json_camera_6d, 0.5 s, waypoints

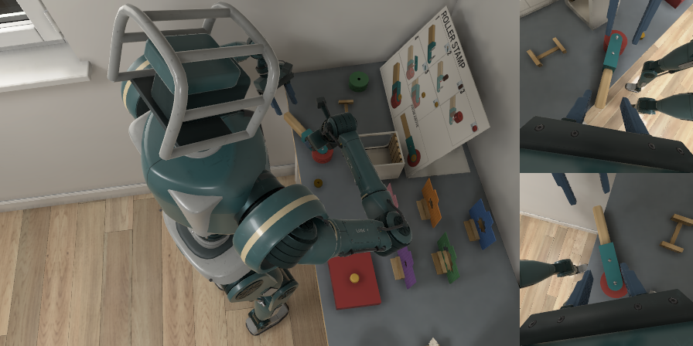R 170 -103 1369, -19 9 98, 82 -54 21, 50. L 82 -211 1426, 43 76 50, -77 59 -23, 52. Base. Camera 1270, -7 -44 -89
{"right": {"position": [0.170, -0.103, 1.369], "rotation": [-0.544, -0.838, -0.032, 0.817, -0.538, 0.209], "gripper": 0.050}, "left": {"position": [0.082, -0.211, 1.426], "rotation": [0.469, 0.285, -0.836, -0.774, 0.589, -0.233], "gripper": 0.052}, "base": [0.000, 0.000, 0.000]}

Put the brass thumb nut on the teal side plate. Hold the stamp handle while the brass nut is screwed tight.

{"right": {"position": [0.172, -0.030, 1.323], "rotation": [-0.458, -0.837, 0.300, 0.889, -0.431, 0.154], "gripper": 0.050}, "left": {"position": [0.086, -0.205, 1.435], "rotation": [0.449, 0.308, -0.839, -0.795, 0.567, -0.217], "gripper": 0.052}, "base": [0.000, 0.000, 0.000]}
